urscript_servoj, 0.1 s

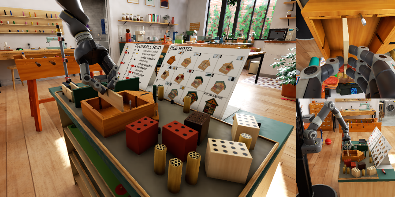R joints -36 39 3 109 -53 67 56, 475 165 140, 4 -55 -84, 98 -14 13, 6, tips 0 -16 176, 30 12 178, 0 14 178, -30 12 177. Torso joints 767. Camera 186 -328 309, 67 65 -36, 69 -72 0
servoj([-0.6238, 0.6863, 0.0471, 1.9091, -0.9236, 1.1674, 0.9736])
rq_move(245)
set_thumb([0.000, -0.016, 0.176])
set_index([0.030, 0.012, 0.178])
set_middle([0.000, 0.014, 0.178])
set_ring([-0.030, 0.012, 0.177])
set_torso([0.767])

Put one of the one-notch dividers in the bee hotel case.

servoj([-0.6211, 0.7063, 0.0475, 1.8782, -0.9174, 1.2086, 0.9408])
rq_move(250)
set_thumb([0.000, -0.014, 0.176])
set_index([0.030, 0.013, 0.178])
set_middle([0.000, 0.012, 0.178])
